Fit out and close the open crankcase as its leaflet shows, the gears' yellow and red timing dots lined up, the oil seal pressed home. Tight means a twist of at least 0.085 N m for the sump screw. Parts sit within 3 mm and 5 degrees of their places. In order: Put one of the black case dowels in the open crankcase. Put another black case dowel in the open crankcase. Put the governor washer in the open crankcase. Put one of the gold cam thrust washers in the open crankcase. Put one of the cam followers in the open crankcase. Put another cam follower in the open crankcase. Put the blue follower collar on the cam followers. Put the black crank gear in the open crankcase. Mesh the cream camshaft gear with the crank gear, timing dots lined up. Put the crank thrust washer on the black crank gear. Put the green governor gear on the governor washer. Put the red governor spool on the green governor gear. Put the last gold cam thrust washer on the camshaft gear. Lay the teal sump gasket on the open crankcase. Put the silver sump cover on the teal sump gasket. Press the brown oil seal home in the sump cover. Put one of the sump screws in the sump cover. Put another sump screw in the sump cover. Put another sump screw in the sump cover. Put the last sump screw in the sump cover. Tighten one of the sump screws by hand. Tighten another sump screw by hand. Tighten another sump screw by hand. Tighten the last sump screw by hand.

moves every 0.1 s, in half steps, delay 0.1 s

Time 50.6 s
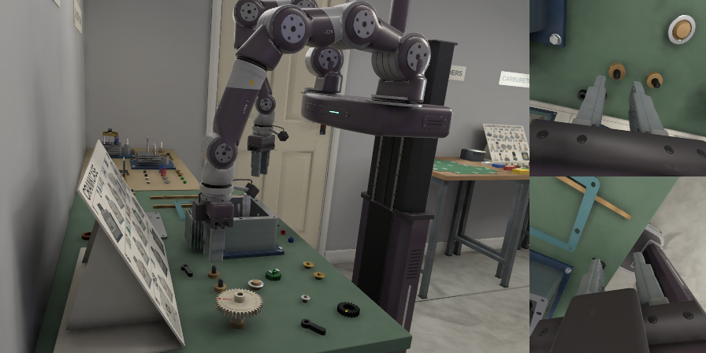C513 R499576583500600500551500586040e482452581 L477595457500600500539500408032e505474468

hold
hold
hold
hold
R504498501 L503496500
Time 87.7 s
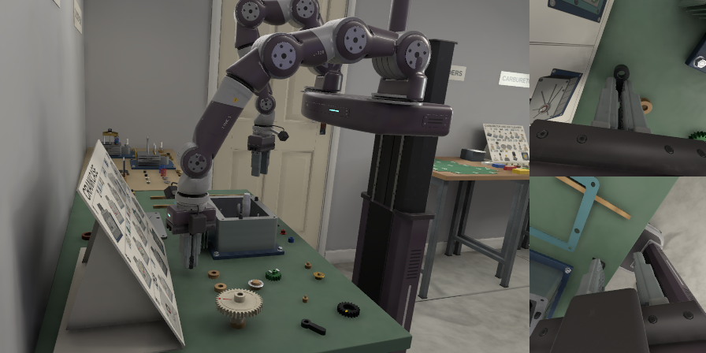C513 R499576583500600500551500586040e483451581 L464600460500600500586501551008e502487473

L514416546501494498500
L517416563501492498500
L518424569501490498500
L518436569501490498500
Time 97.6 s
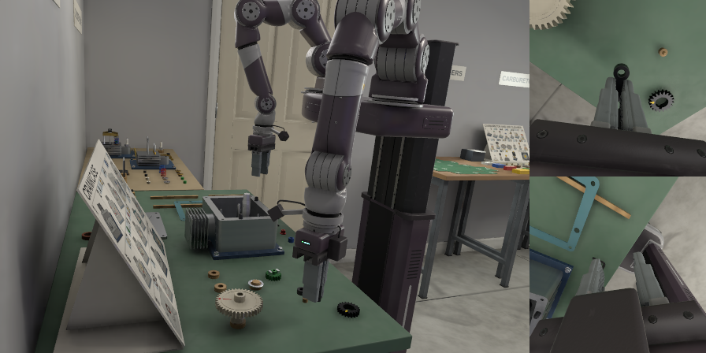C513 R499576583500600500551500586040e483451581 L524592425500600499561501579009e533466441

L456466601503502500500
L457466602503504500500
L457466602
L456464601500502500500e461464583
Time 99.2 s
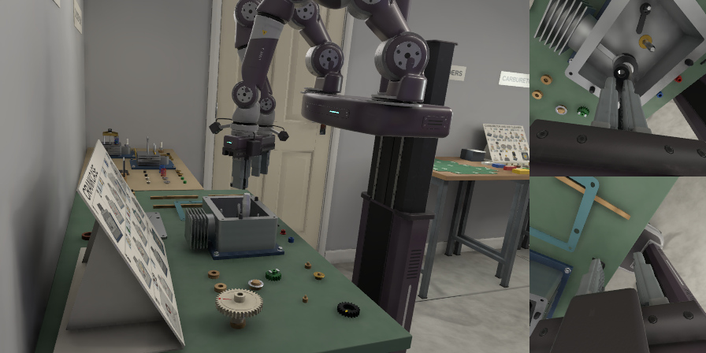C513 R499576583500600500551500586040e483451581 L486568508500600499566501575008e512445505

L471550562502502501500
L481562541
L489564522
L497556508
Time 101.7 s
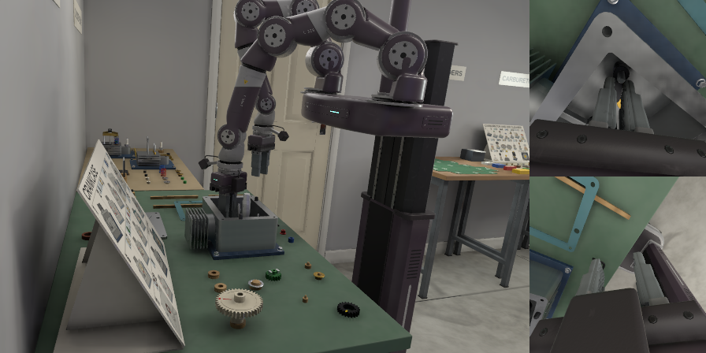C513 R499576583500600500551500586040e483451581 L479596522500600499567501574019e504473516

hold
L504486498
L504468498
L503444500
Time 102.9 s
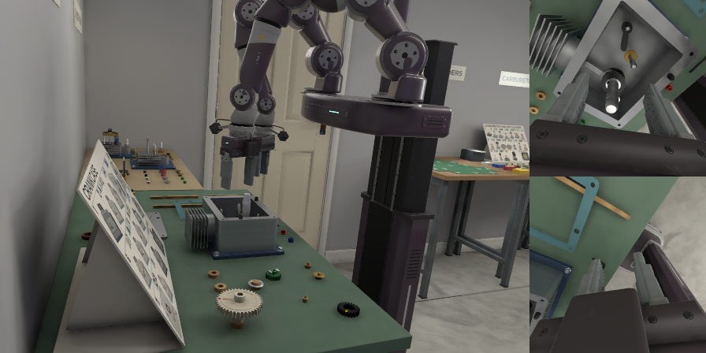C513 R499576583500600500551500586040e483451581 L487569512499600500571501570070e512446508

L565506414501514498500
L564516413498512499500
L563526415497512500500
L564532416498514499500
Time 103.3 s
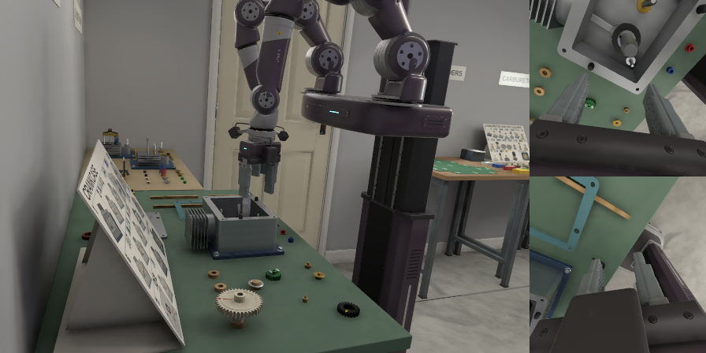C513 R499576583500600500551500586040e483451581 L500570495500600501578500563070e515444495

L564534416498514499500
L560532415500514500500
L561532413500514500500
L561532413498514499500
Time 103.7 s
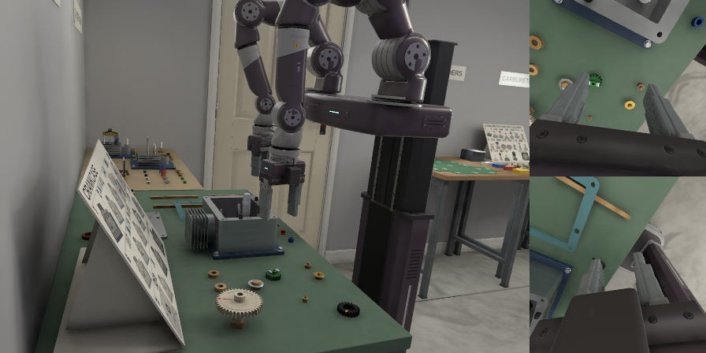C513 R499576583500600500551500586040e483451581 L515579474500600501584500554070e521452473

L560532415497512500500
L560530415497512500500
L560530415498514499500
L561532413498514499500
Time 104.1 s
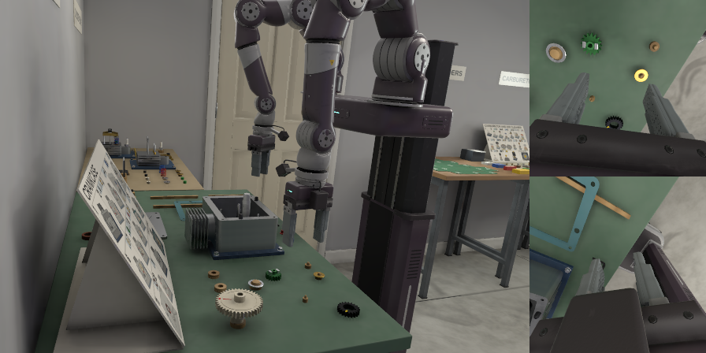C513 R499576583500600500551500586040e483451581 L527585459499600501589500546070e532458462

L559532412498512499500
L558530414498512499500
L555528422498512499500
L545526436498510499500
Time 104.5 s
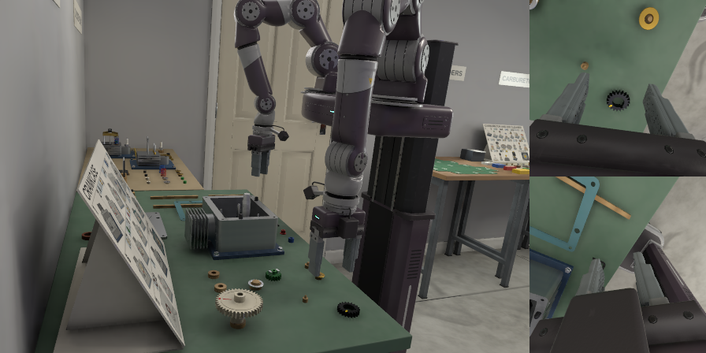C513 R499576583500600500551500586040e483451581 L540592441500600501593500537070e544465446

L530524457497506498500
L513518478
L506506492497502500500
L501500498
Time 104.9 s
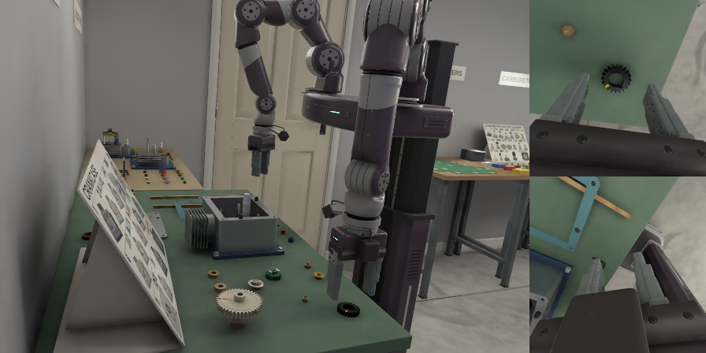C513 R499576583500600500551500586040e483451581 L546598432500600500594500533070e550471440

hold
hold
hold
hold
L500498500
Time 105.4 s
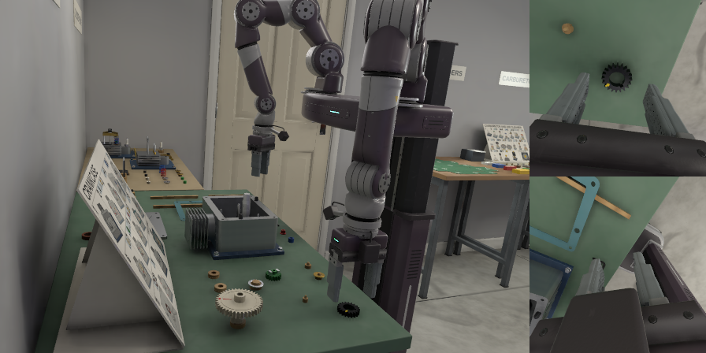C513 R499576583500600500551500586040e483451581 L546598431500600500595500532070e551471440

hold
L499498502
hold
hold
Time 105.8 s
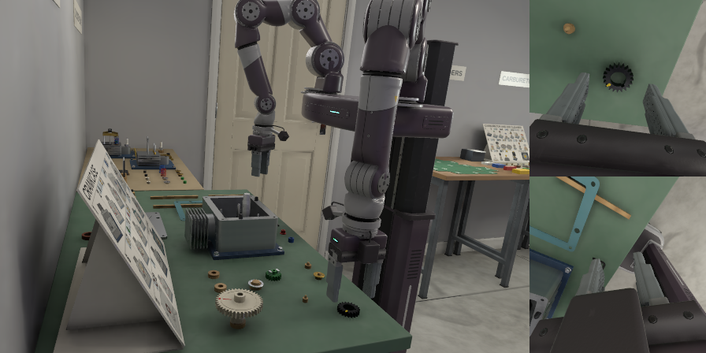C513 R499576583500600500551500586040e483451581 L546598431500600500595500532070e550471439

R506494492
R512494476
R521506449
R529520425
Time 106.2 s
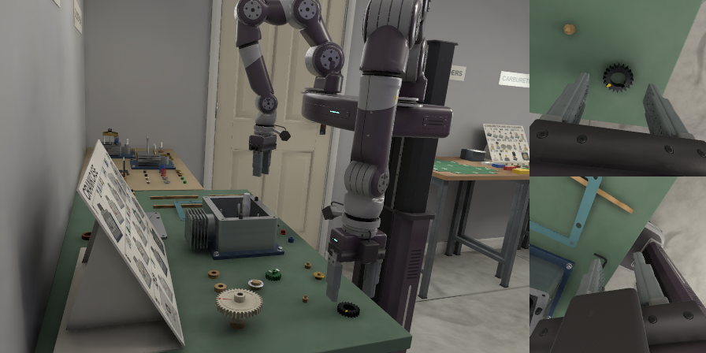C513 R501575579500600500551500586040e484451578 L546598431500600500595500532070e550471439

R535528409
R537530406
R537530406
R537530406
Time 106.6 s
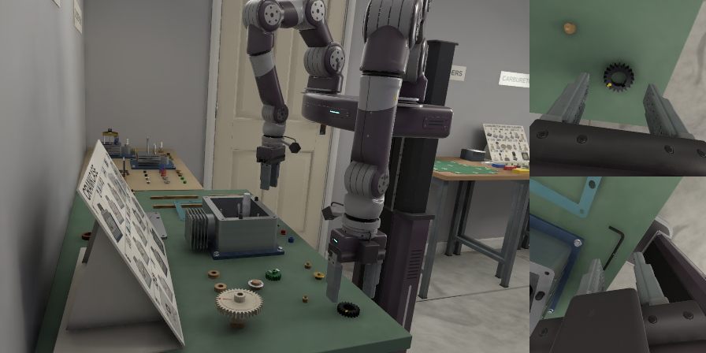C513 R508582559500600501551499586040e493457551 L546598431500600500595500532070e550471440

R538532404498500499500
R535532402
R534530404
R534530404
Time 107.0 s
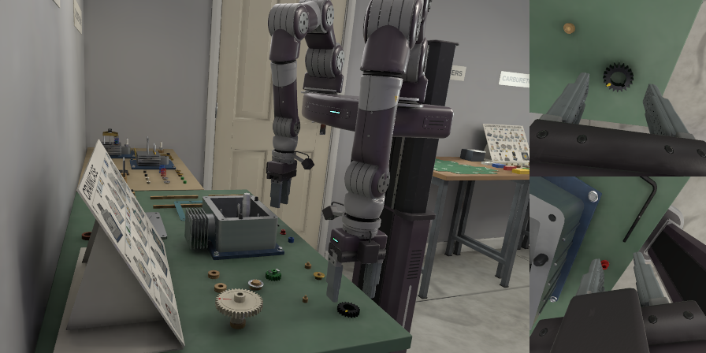C513 R516589538500600501551499586040e510462531 L546598431500600500595500532070e550471440

R534530407497500500500
R530528416
R521526442
R511524466
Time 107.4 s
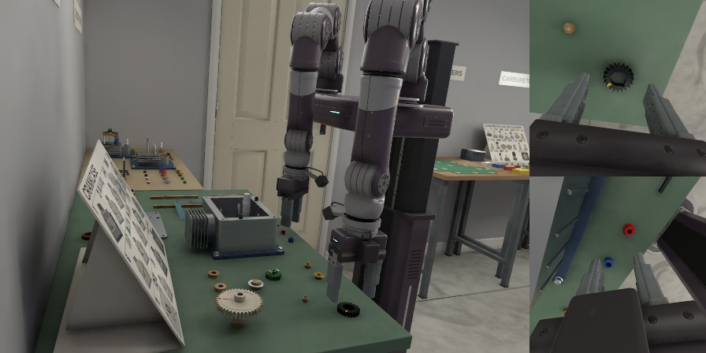C513 R524596517500600501551500586040e525469521 L546598431500600500595500532070e550471440

R505514486
hold
hold
hold
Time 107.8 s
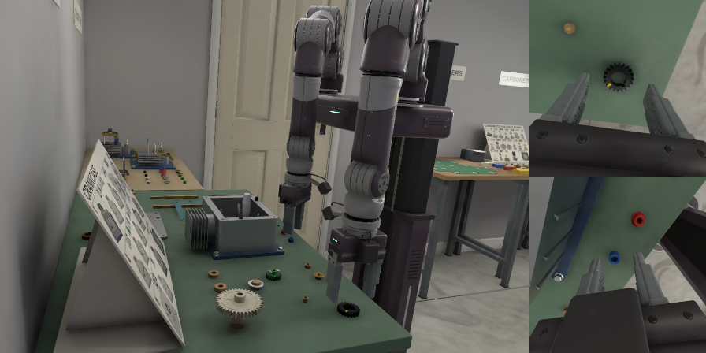C513 R524598515500600500551500586040e526471520 L546598431500600500595500532070e550471440

hold
R498514496500500500490
R496530495
R497534498
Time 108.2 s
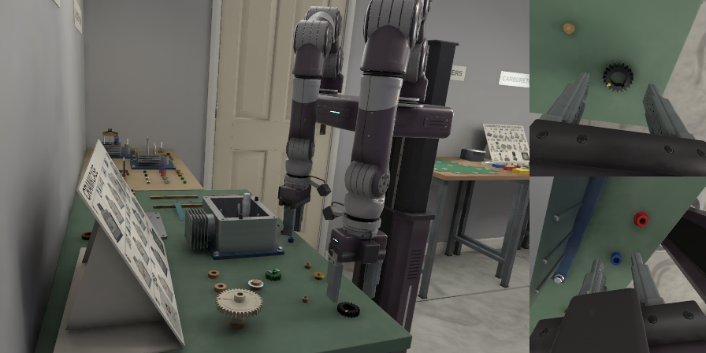C513 R524600515500600500551500586030e525473520 L546598431500600500595500532070e550471440

R499530502
R500524503
R502520504
R502516504
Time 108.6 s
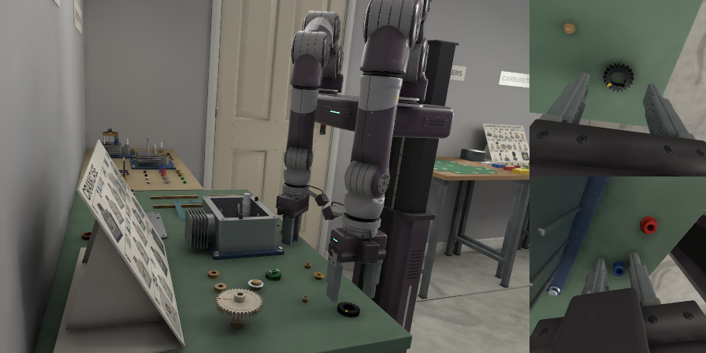C513 R523605514500600499551501586030e525479519 L546598431500600500595500532070e550471440

hold
hold
R503504502
R506496502
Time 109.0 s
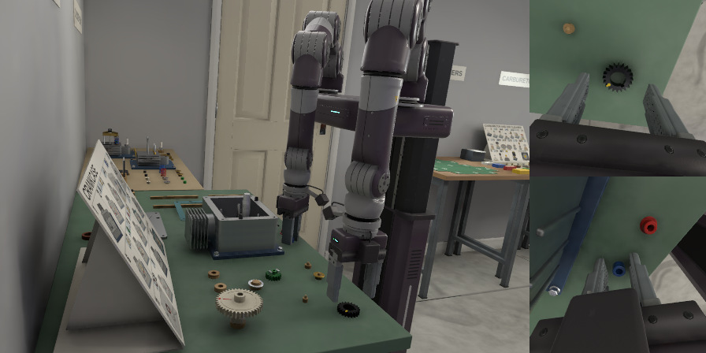C513 R523605514500600499551501586030e525479519 L546598431500600500595500532070e550471440

R506494502
hold
R502496504
R500498503500500500470
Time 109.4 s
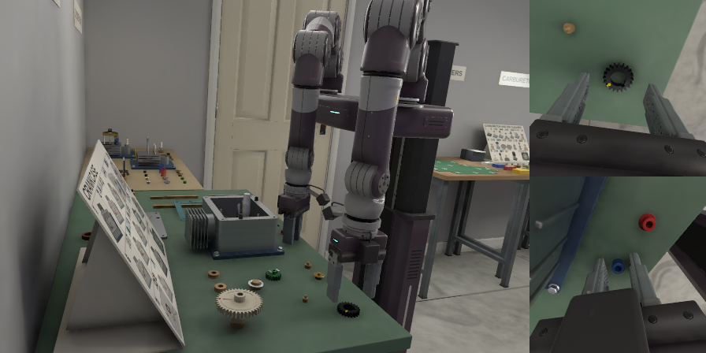C513 R524605514500600500551500586030e525478519 L546598431500600500595500532070e550471440

hold
hold
hold
R503494502
R502478501
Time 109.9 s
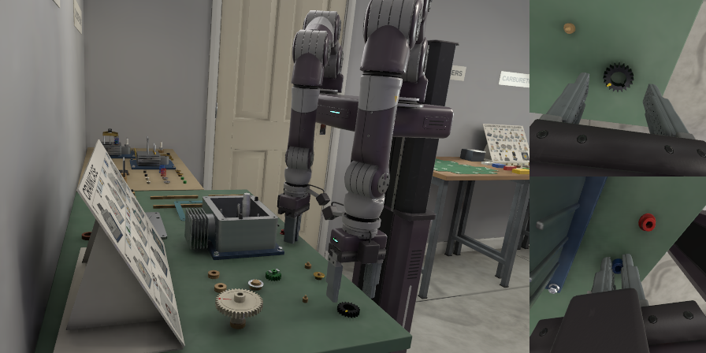C513 R524605514500600500551500586014e525478519 L546598431500600500595500532070e550471440

R499460502
R489440505500504500500
R477426508500510500500
R460418511500516500500
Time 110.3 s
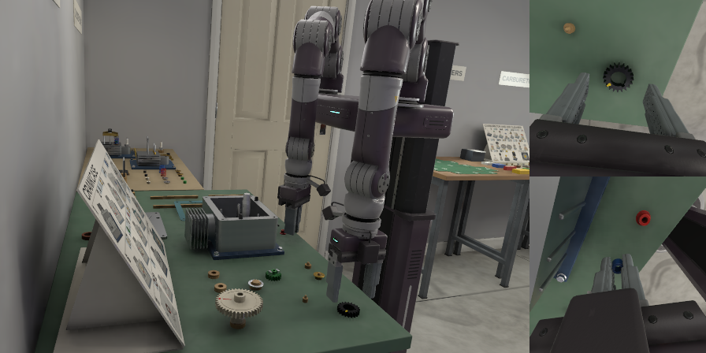C513 R523597514500600500552500585014e525470520 L546598431500600500595500532070e550471440

R449418513500520500500
R448428515501522498500
R450446516501522498500
R440470519500524500500
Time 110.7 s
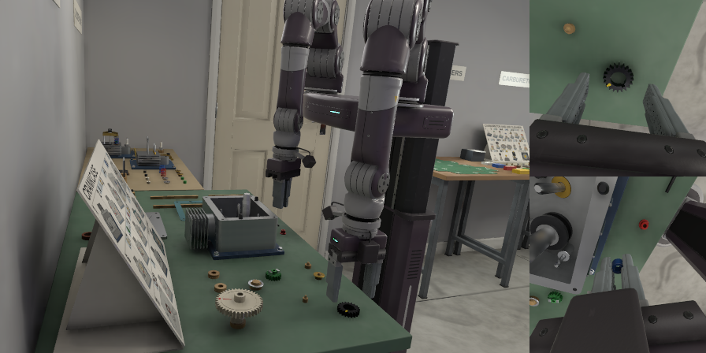C513 R513580516500600500563500577014e518454527 L546598431500600500595500532070e550471440

R427490520502530501500
R416500522502534501500
R411500523500536500500
R409500524499536502500
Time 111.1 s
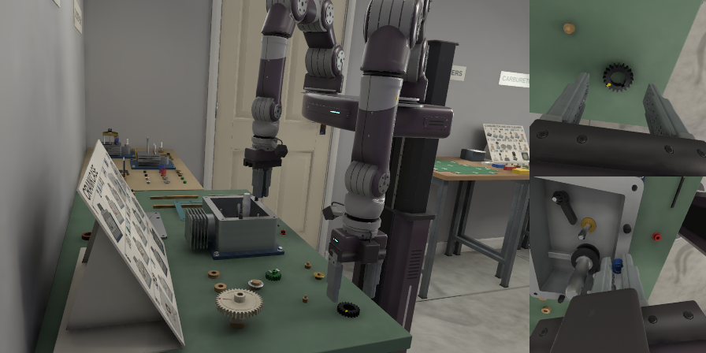C513 R495576520501600500580499560014e503452535 L546598431500600500595500532070e550471440

R412500524500534503500
R426500521500530503500
R442504516499524502500
R466514510500514500500
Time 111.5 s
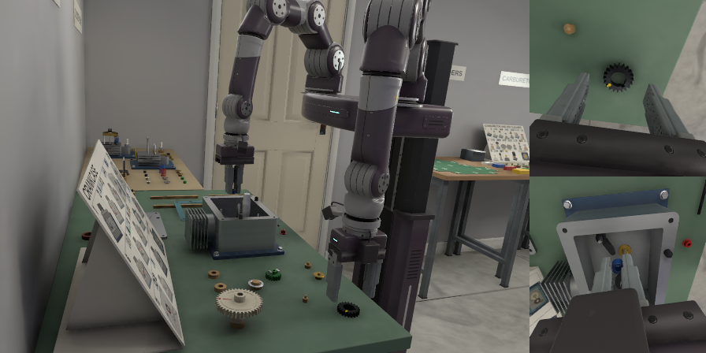C513 R479576524500600500591500541014e495453540 L546598431500600500595500532070e550471440

R484522506502506501500
R495516504
R499504502499502502500
hold
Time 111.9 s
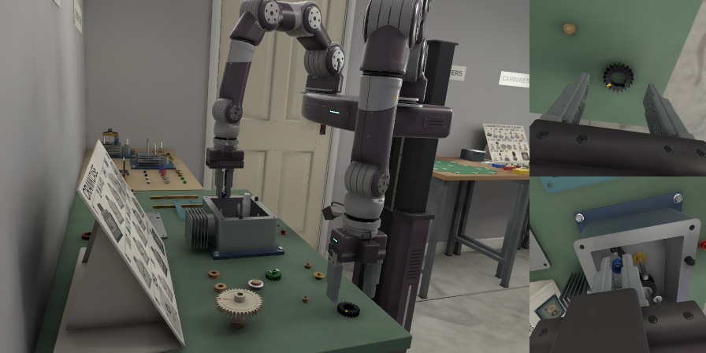C513 R474580525500600501594500535014e492457541 L546598431500600500595500532070e550471440

hold
hold
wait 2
R502498504
hold
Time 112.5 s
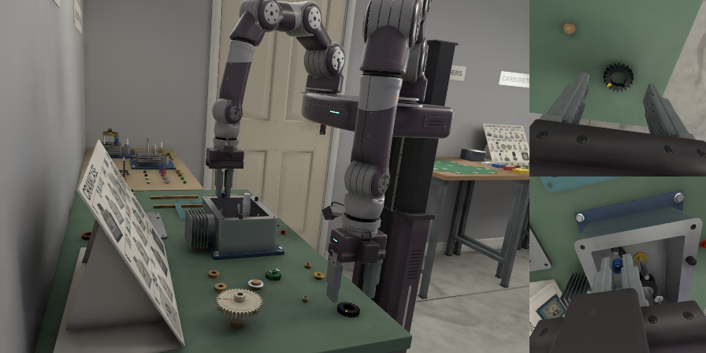C513 R474580525500600500594500534014e492457541 L546598431500600500595500532070e550471440

hold
R500500503
hold
R500498500 L502506501500500500488
R497500498 L503524502500504500500
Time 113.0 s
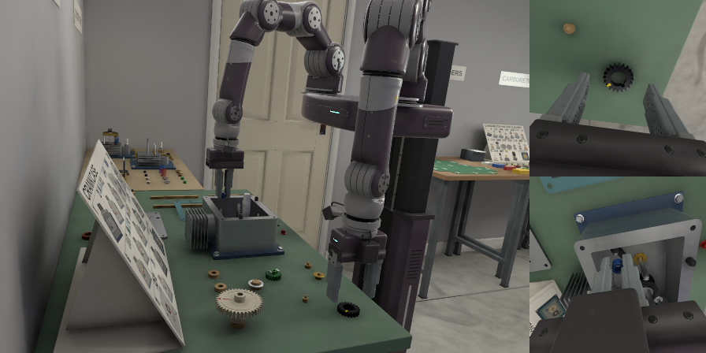C513 R474580526500600500594500534014e491457541 L546598431500600500595500532069e550471440

R497508498 L502532504500506500500
R498518499 L500526503
R500526500 L499516502
R502530504 L500512503
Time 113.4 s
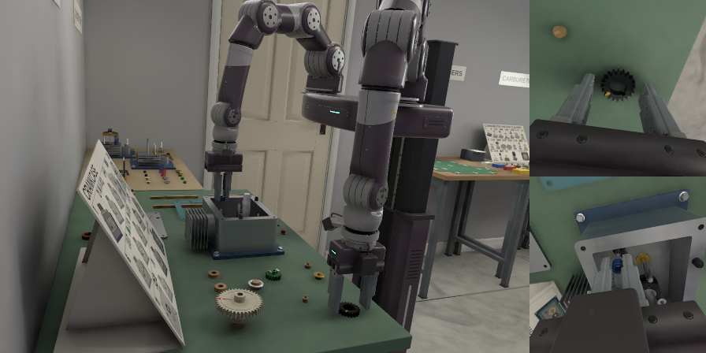C513 R474583525500600500594500534014e491459541 L546605431500600500596500530058e550477439

R502524504 L502506501
R500512503 L503502502
R502508501
R502512501 L500498503
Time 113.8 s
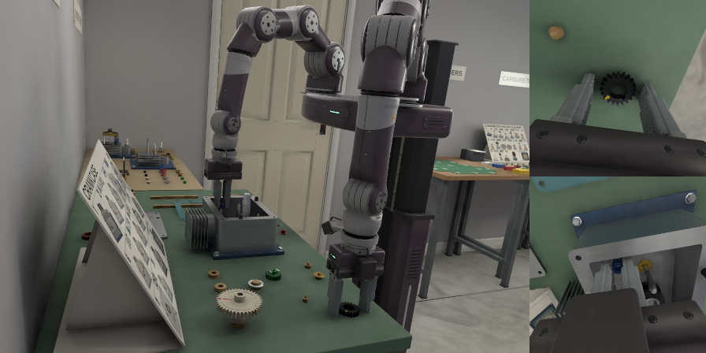C513 R473587525500600500594500534014e490464540 L546606431500600500596500530058e550479439

R500514503
R500512503
R500512503
R500512503
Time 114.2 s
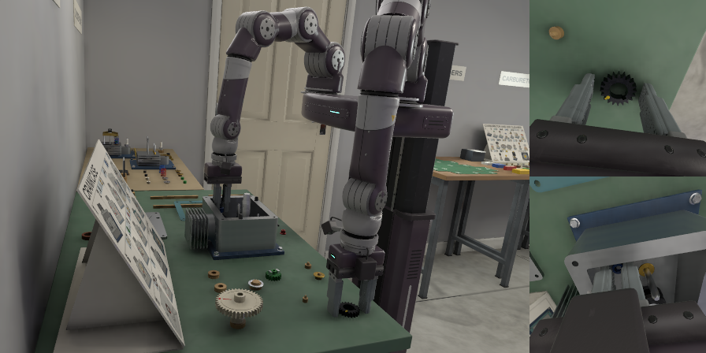C513 R473591525500600500594500534014e490468539 L546606431500600500596500530058e550479439

R502510504
hold
hold
R500500503500500500510 L500498503500500500460
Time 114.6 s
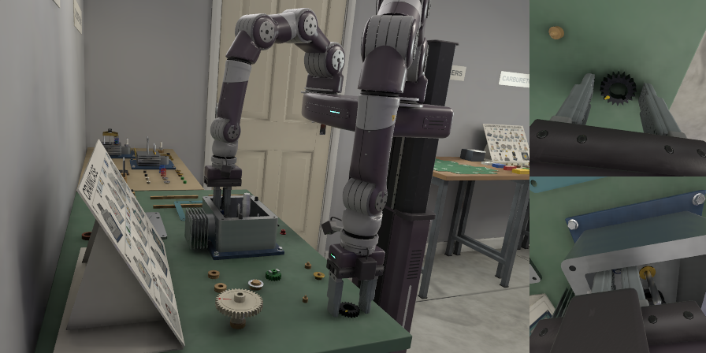C513 R474592525500600500594500534014e489469539 L546606431500600500596500530058e550479439

R500500503500500500506 L500498503500500500460
L500498503500500500460
L502498501500500500490
R502496501 L502494501500500500490
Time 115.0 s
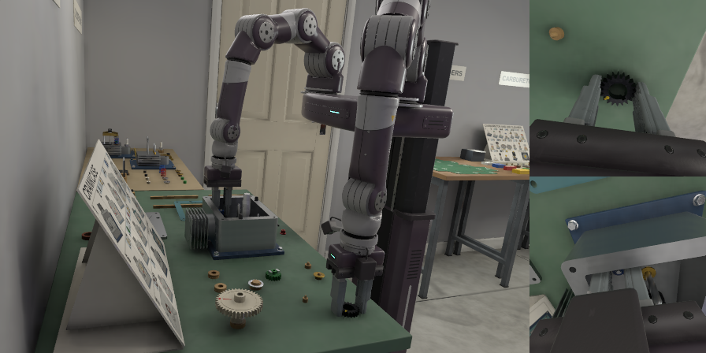C513 R473593525500600500594500534020e489469539 L546606431500600500596500530042e550479439

R502478501 L503476502500500500490
R500456503 L501456506
R504436505 L495448514500504500500
R506428509500496500518 L488450524500510500500
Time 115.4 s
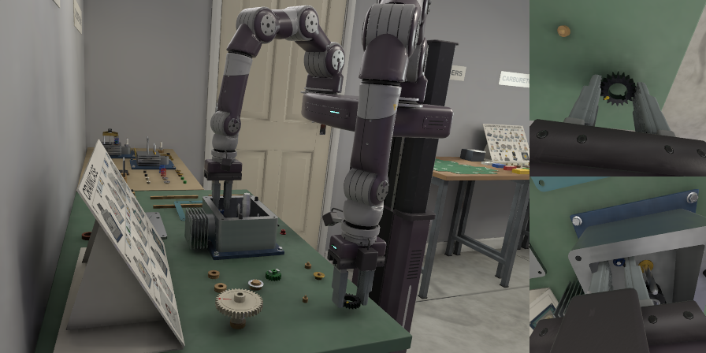C513 R474586525500600500594500534020e490465540 L546600431500600500596500529042e550474439

R512448521500490500500 L477460540500520500500
R522474538501484498500 L464468555500530500500
R534490556501474498500 L456472567500536500500
R544496570500466500500 L452472571500538500500
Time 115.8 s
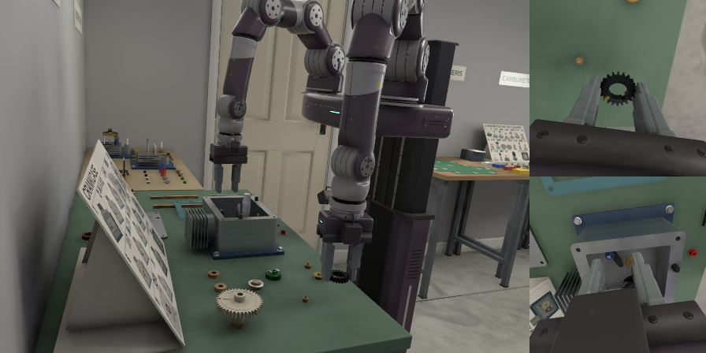C513 R477577530500600500590500543038e492454543 L540592440500600500599500512042e546466447

R550498579500462500500 L451472573502538501500
R553500581500462500500e494492533 L453470574502538501500
R551508580501464498500 L454470573502538501500
R550516579501464498500 L454472573502540501500
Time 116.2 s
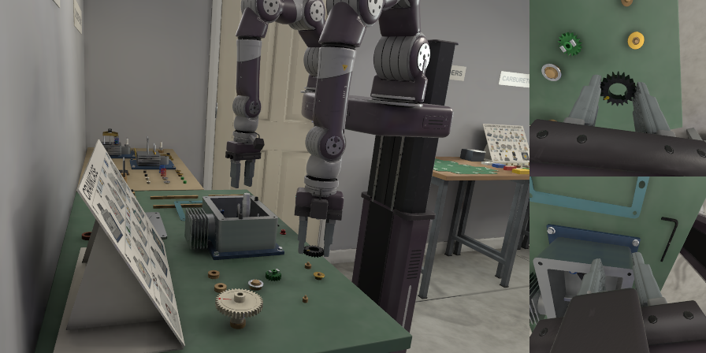C513 R487577547500600499575501566038e492451550 L529586455500600499599499484042e537460461

R550526579500462500500 L453472574502540501500
R552536578500462500500 L453472574502540501500
R550538575500464500500 L454472573502538501500
R544532566500468500500 L452472571502538501500
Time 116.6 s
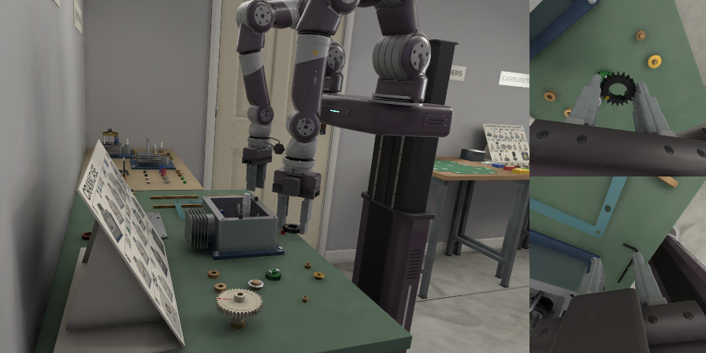C513 R498584564500600500554500584038e488457558 L518580470500600499590500456042e529453473

R531524549502476501500e476540534 L454472573503538500500e467484526
R521516532502484501500 L454472573501538498500
R513506516 L454472573502540501500
R507500505500498500500 L456472569502538501500
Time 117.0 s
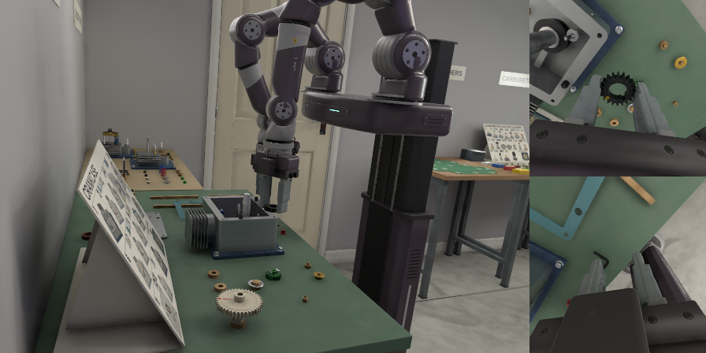C513 R503589574500600500539500592038e483466566 L507573485500600499573499432042e522448486

L461476558502532501500
L465482549502528501500
L469486544500524500500
L472488539500522500500
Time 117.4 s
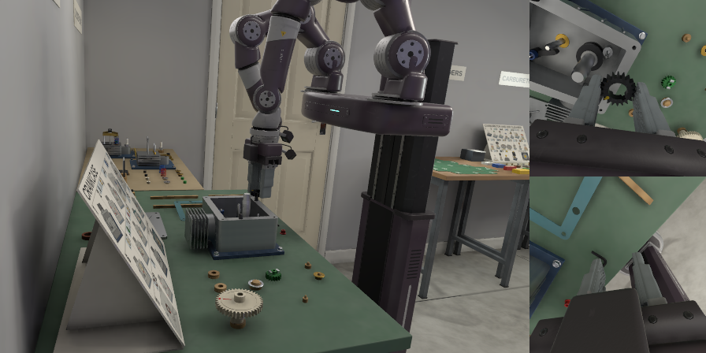C513 R504589574500600500539500592038e483466567 L499569497500600499555499417042e519444497

L479494537500520500500
L480496535502518501500
L482502529503516500500
L489512519503512500500
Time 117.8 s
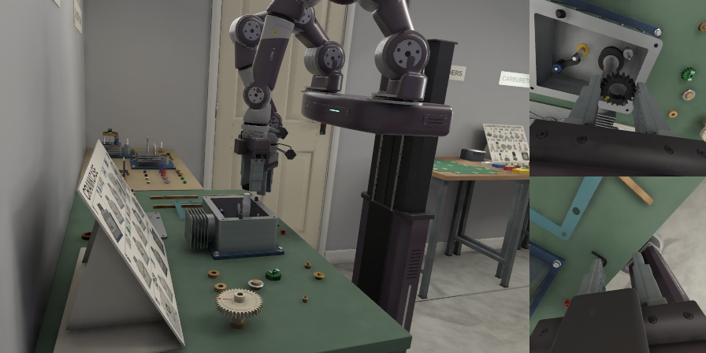C513 R504589574500600500539500592038e483466567 L494568505500600499543499410042e518444503

L493512510502534501500
L498504503499576502500
L502498501500602500500
L503498500500610500500
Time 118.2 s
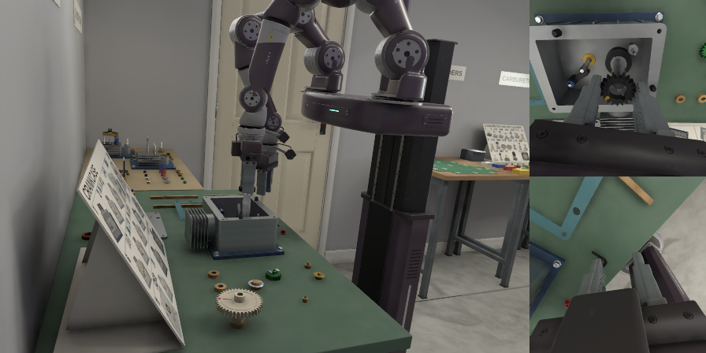C513 R504589574500600500539500592038e483466567 L492570507500600500503500400042e516447505

L503500500500580500500
L503498500500536500500
hold
hold
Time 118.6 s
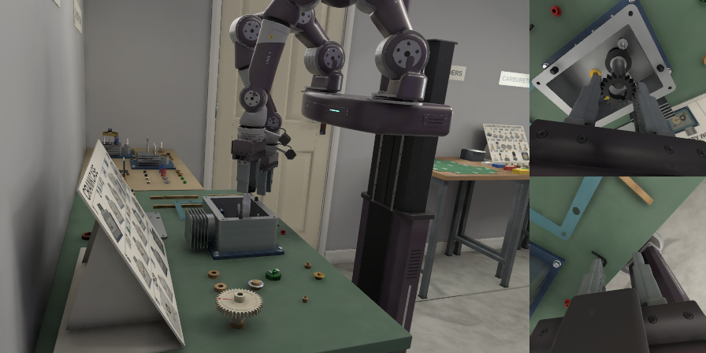C513 R504589574500600500539500592038e483466567 L492570507500600500458500409042e516447504

L503500500500500500500
hold
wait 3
L503502500
L503508500
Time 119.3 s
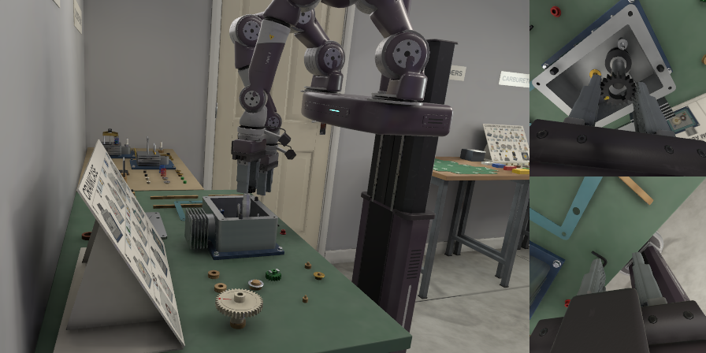C513 R504589574500600500539500592038e483466567 L492570507500600500458500409042e516447504

L503512500
L503516500
L503526500
L501538498
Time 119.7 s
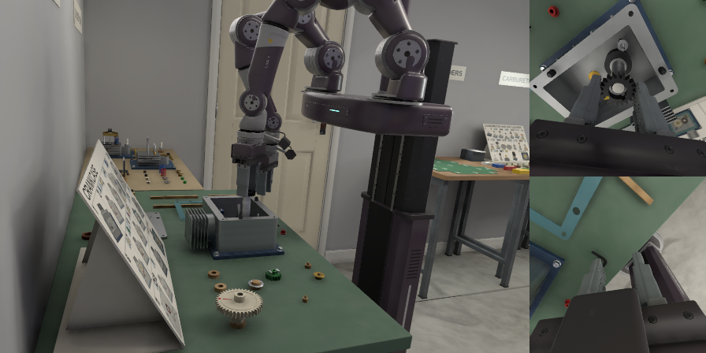C513 R504589574500600500539500592038e483466567 L492573507500600500458500409042e515449504

L500542500
L502542501
L502542501
L500540500
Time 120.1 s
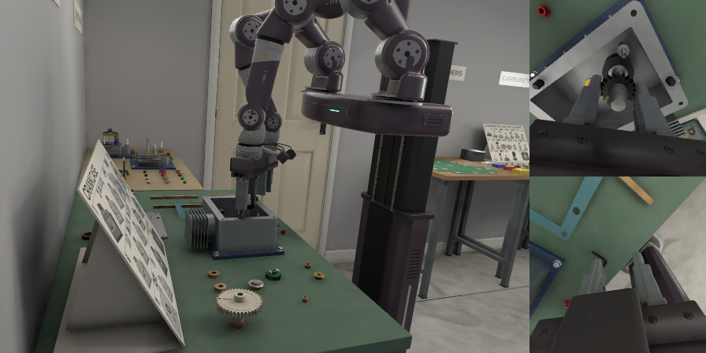C513 R504589574500600500539500592038e483466567 L492582507501600500458500409042e512457505

R503500500 L500528500
L500518500
L502514501
L502514501
